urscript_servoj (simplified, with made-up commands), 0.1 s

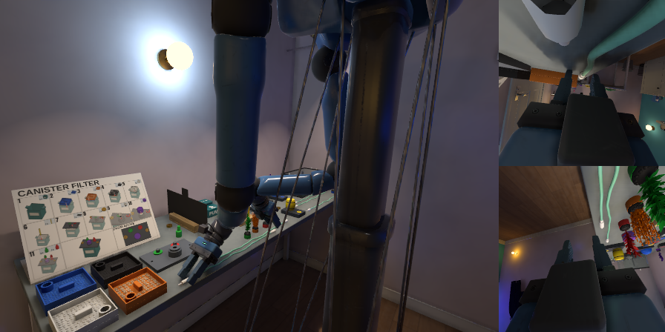R joints -31 -17 101 -30 -106 -55, 274 -223 889, -7 -60 -80, 99 -12 0, 40. L joints -42 4 59 -37 -101 -42, 322 176 818, 0 79 -61, -100 0 0, 36. Torso joints 831. Base. Camera -254 583 1294, 63 -76 -17, -77 -64 3
right: servoj([-0.5427, -0.2916, 1.7620, -0.5211, -1.8586, -0.9618])
right: rq_move(147)
left: servoj([-0.7293, 0.0615, 1.0280, -0.6457, -1.7551, -0.7392])
left: rq_move(156)
set_torso([0.831])
set_base([0.000, 0.000, 0.0000])

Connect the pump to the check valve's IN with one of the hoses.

right: servoj([-0.5409, -0.2880, 1.7584, -0.5215, -1.8589, -0.9640])
left: servoj([-0.7241, 0.0709, 1.0027, -0.6422, -1.7370, -0.7352])
set_base([0.000, 0.000, 0.0001])
